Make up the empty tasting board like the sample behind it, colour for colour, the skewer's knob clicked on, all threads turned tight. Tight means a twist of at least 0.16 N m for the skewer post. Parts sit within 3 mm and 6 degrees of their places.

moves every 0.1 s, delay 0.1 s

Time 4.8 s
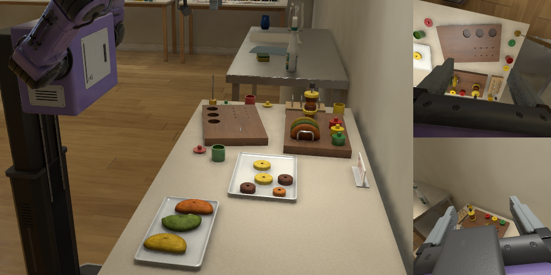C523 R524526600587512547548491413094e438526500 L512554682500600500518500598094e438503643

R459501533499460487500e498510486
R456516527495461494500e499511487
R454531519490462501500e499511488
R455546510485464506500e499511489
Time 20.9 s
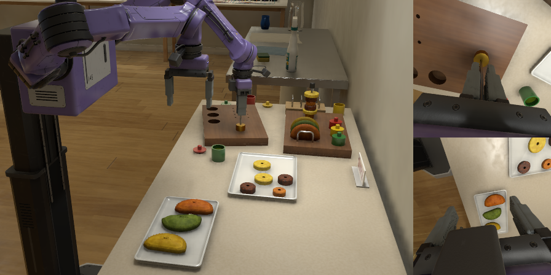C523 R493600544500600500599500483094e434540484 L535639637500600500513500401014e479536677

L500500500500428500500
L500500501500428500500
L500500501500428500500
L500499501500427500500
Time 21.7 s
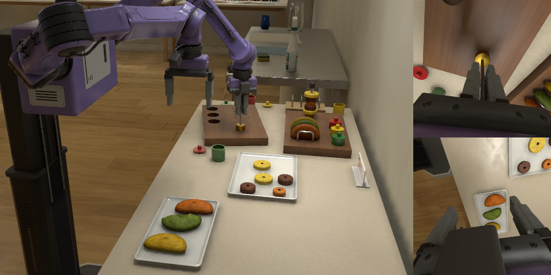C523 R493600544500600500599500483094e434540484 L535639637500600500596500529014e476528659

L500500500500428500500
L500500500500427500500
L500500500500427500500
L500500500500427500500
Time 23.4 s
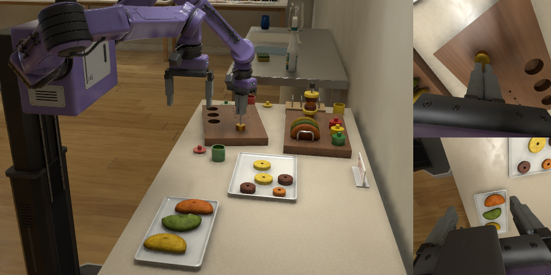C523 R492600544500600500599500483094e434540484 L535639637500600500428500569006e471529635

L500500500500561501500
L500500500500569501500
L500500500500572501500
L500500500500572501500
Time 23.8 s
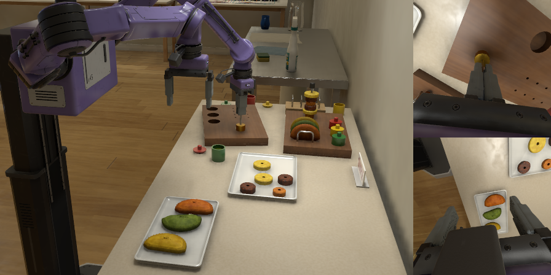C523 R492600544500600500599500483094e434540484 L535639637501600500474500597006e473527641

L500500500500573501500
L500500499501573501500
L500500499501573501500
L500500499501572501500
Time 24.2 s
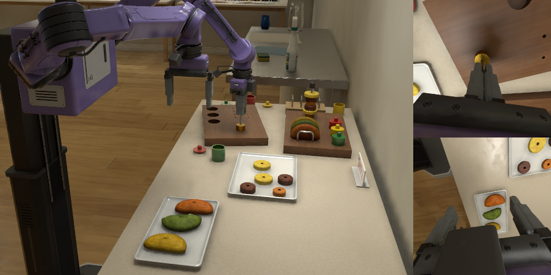C523 R492600544500600500599500483094e434540484 L535639637501600500553500585006e475527651

L500500499501572500500
L500500499501573500500
L500500499501573500500
L500500499501573500500
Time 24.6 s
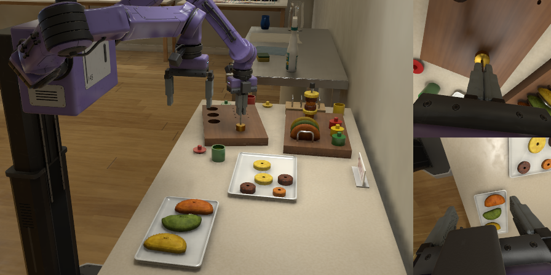C523 R493600544500600500599500483094e434540484 L535639638500600500598500520006e476529661

L500500499500573500500
L500500499500573500500
L499500498500572500500
L499500498500572500500
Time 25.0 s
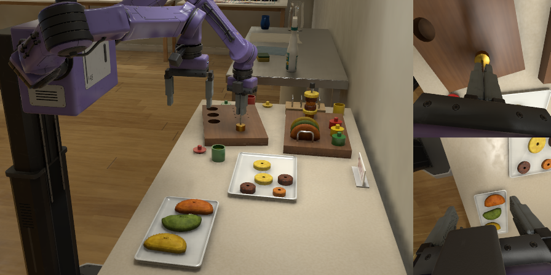C523 R493600544500600500599500483094e434540484 L535640638500600500582500442006e478532671

L499500498500572500500
L499500498500573500500
L499500499500573500500
L499500499500573500500
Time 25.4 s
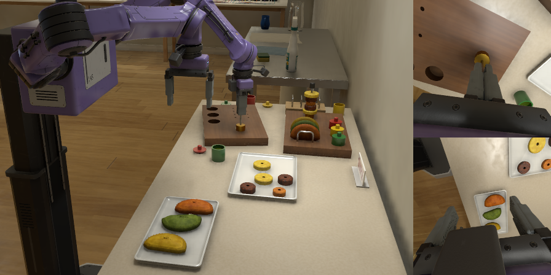C523 R493600544500600500599500483094e434540484 L535640638500600500514500401006e479538679

L499500499500572500500
L499500499500570500500
L499500499500552500500
L499500499500530500500
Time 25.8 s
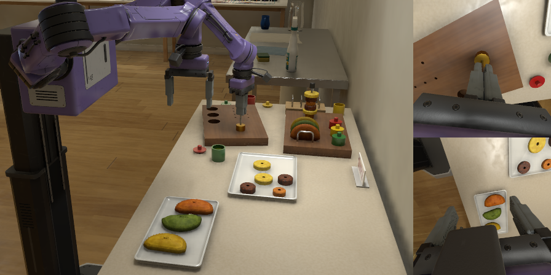C523 R493600544500600500599500483094e434540484 L535640637500600500438500421006e479544686

hold
hold
hold
hold
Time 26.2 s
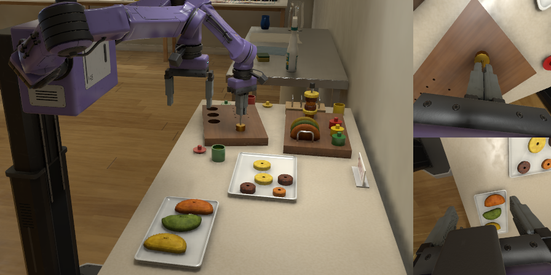C523 R493600544500600500599500483094e434540484 L535640637500600500420500440006e480546687

L500500499500500500510
L500500499500500500508
L500500500
hold
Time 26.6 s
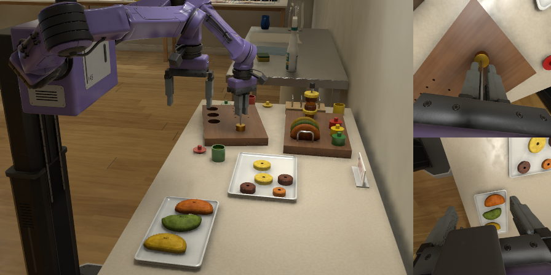C523 R493600544500600500599500483094e434540484 L535640637500600500420500440014e480546687

L500500501500490500500
L500500500500468500500
L500499500500447500500
L499499500500434500500
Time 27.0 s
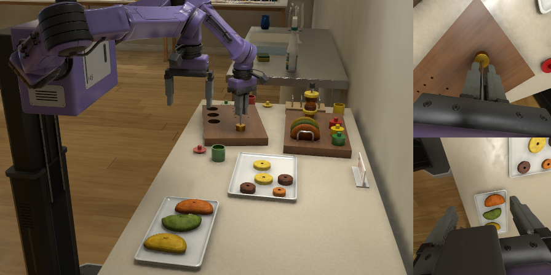C523 R493600544500600500599500483094e434540484 L535640637500600500426500432014e480545686

L500499500500429500500
L500500500500428500500e498482480
L500500500500428500500
L500500500500428500500
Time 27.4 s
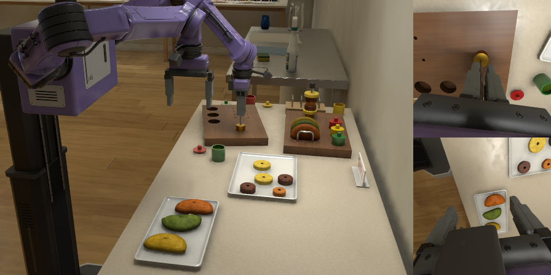C523 R492600544500600500599500483094e434540484 L535640637500600500493500400014e479539680

L500500500500427500500
L500499501500427500500
L500500501500427500500
L500499500500427500500
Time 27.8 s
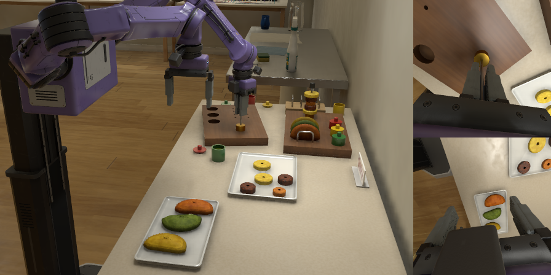C523 R493600544500600500599500483094e434540484 L535640637500600500568500426014e478533672

L500500500500428500500
L500499500500428500500
L500500500500428500500
L500500500500427500500
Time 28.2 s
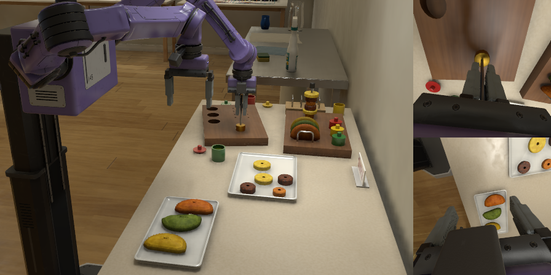C523 R493600544500600500599500483094e434540484 L535640637500600500600500499014e477529662

L500500500500427500500
L500499501500427500500
L500500501500428500500
L500500500500428500500
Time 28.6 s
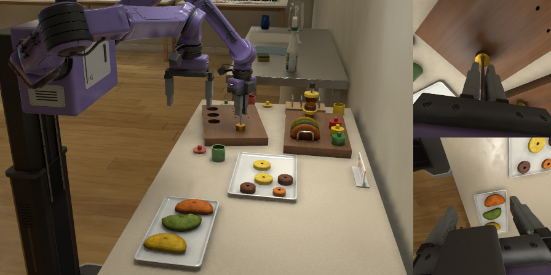C523 R493600544500600500599500483094e434540484 L535640637500600500576500565014e475527652

L500500500500428500500
L500500500500428500500
L500500500500427500500
L500500500500427499500
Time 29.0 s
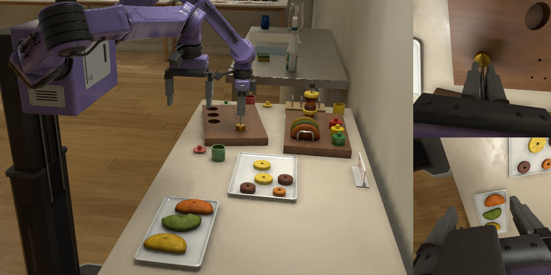C523 R493600544500600500599500483094e434540484 L535640637500600500496500600014e473528643

L500500500500438499500
L500499500500459500500
hold
hold
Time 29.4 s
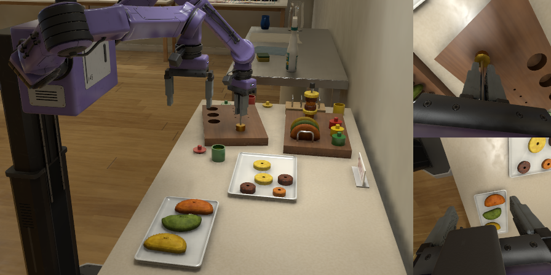C523 R493600544500600500599500483094e434540484 L535640637500600500431500573014e472529635

L500500500500499500486
hold
hold
L500500500
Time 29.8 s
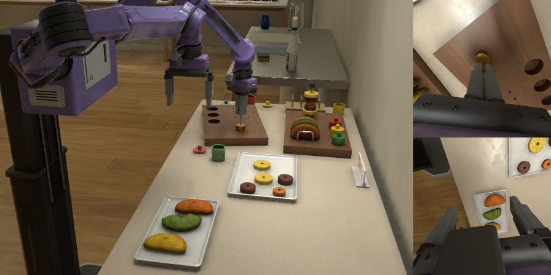C523 R493600544500600500599500483094e434540484 L535640637500600500427500569006e472529635

L500500500500510500500
L500500500500531500500
L500500500500552500500
L500500500500566500500
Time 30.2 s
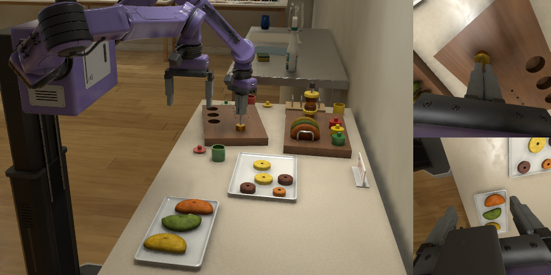C523 R492600544500600500599500483094e434540484 L535640637500600500431500572006e472529636

L500500500500571500500
L500500500500573500500
L499500500500573500500
L499500500500573501500
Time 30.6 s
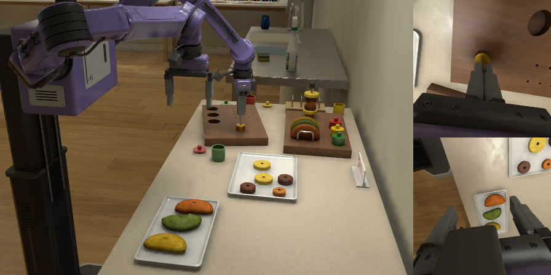C523 R492600544500600500599500483094e434540484 L535640637501600500505500600006e474527644

L499500500501572501500
L499500499501572500500
L500500499501572500500
L500500499501573500500
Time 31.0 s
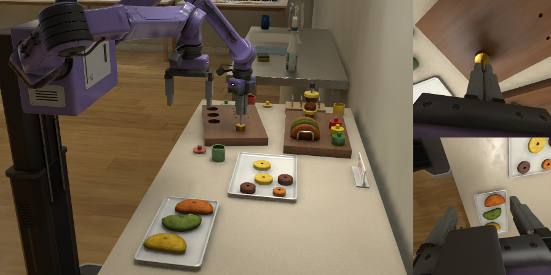C523 R493600544500600500599500483094e434540484 L535640637500600500576500565006e475527654

L500500499501573500500
L500500499501573500500
L500500499500573500500
L500500499500572500500
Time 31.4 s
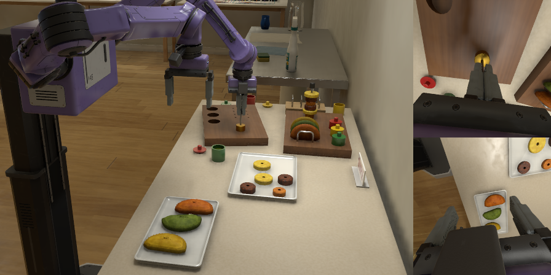C523 R493600544500600500599500483094e434540484 L535640637500600500599500489006e477530664

L500500499500572500500
L500500499500572500500
L500500499500573500500
L500500499500573500500
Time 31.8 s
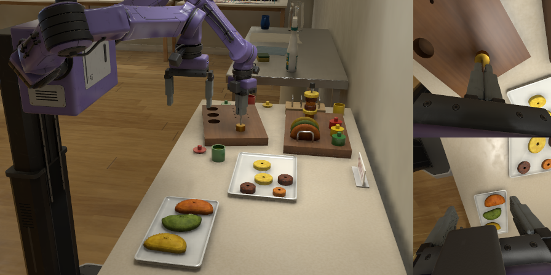C523 R493600544500600500599500483094e434540484 L535640637500600500569500427006e478534674

L500500499500573500500
L500500499500572500500
L500500499500572500500
L500500499500572500500
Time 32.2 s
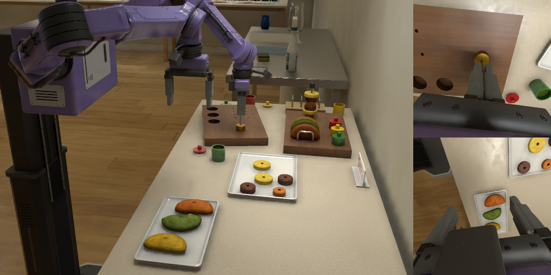C523 R493600544500600500599500483094e434540484 L535640637500600500484500401006e479540682

L500500499500562500500
L500500499500541500500
hold
L500500499500507500500
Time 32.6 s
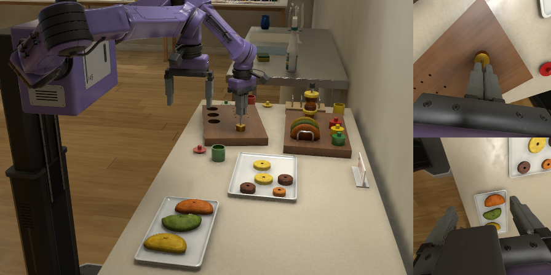C523 R493600544500600500599500483094e434540484 L535640637500600500424500435006e480545687

hold
hold
L500500499500500500510
L500500499500500500508
